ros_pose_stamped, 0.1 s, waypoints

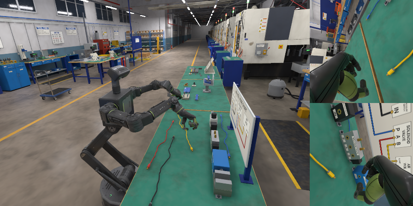R 627 -208 148, 17 -51 -84, 95 32 -1, 14, tips 17 26 107, 17 67 108, 6 43 75, -10 40 66, -21 39 60. L 453 352 150, -15 48 -87, -96 -28 0, 14, tips 17 -26 107, 17 -67 108, 6 -43 74, -10 -40 66, -21 -39 60. Base. Camera 680 -1241 743, -25 90 -36, 97 25 -5
right_pose: {position: {x: 0.6266, y: -0.2078, z: 0.1478}, orientation: {x: 0.559, y: 0.781, z: -0.165, w: 0.225}}
right_gripper: {position: 0.0141}
right_thumb: {thumb_x: 0.0170, thumb_y: 0.0262, thumb_z: 0.1067}
right_index: {index_x: 0.0173, index_y: 0.0673, index_z: 0.1077}
right_middle: {middle_x: 0.0063, middle_y: 0.0435, middle_z: 0.0747}
right_ring: {ring_x: -0.0097, ring_y: 0.0402, ring_z: 0.0658}
right_little: {little_x: -0.0214, little_y: 0.0390, little_z: 0.0600}
left_pose: {position: {x: 0.4531, y: 0.3523, z: 0.1504}, orientation: {x: -0.774, y: 0.578, z: 0.208, w: 0.153}}
left_gripper: {position: 0.0141}
left_thumb: {thumb_x: 0.0170, thumb_y: -0.0262, thumb_z: 0.1067}
left_index: {index_x: 0.0173, index_y: -0.0674, index_z: 0.1077}
left_middle: {middle_x: 0.0061, middle_y: -0.0432, middle_z: 0.0742}
left_ring: {ring_x: -0.0096, ring_y: -0.0400, ring_z: 0.0658}
left_little: {little_x: -0.0214, little_y: -0.0390, little_z: 0.0600}
base: {forward: 0.0000, left: 0.0000, turn_left: 0.000}

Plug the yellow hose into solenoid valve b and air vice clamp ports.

right_pose: {position: {x: 0.6276, y: -0.2071, z: 0.1190}, orientation: {x: 0.557, y: 0.783, z: -0.164, w: 0.224}}
right_gripper: {position: 0.0130}
right_thumb: {thumb_x: 0.0169, thumb_y: 0.0260, thumb_z: 0.1068}
right_index: {index_x: 0.0166, index_y: 0.0672, index_z: 0.1079}
right_middle: {middle_x: 0.0060, middle_y: 0.0436, middle_z: 0.0739}
right_ring: {ring_x: -0.0098, ring_y: 0.0406, ring_z: 0.0662}
right_little: {little_x: -0.0213, little_y: 0.0391, little_z: 0.0601}
left_pose: {position: {x: 0.4547, y: 0.3514, z: 0.1216}, orientation: {x: -0.770, y: 0.583, z: 0.208, w: 0.154}}
left_gripper: {position: 0.0129}
left_thumb: {thumb_x: 0.0169, thumb_y: -0.0260, thumb_z: 0.1068}
left_index: {index_x: 0.0166, index_y: -0.0673, index_z: 0.1079}
left_middle: {middle_x: 0.0058, middle_y: -0.0435, middle_z: 0.0740}
left_ring: {ring_x: -0.0098, ring_y: -0.0398, ring_z: 0.0661}
left_little: {little_x: -0.0213, little_y: -0.0391, little_z: 0.0602}
base: {forward: 0.0000, left: 0.0005, turn_left: 0.000}
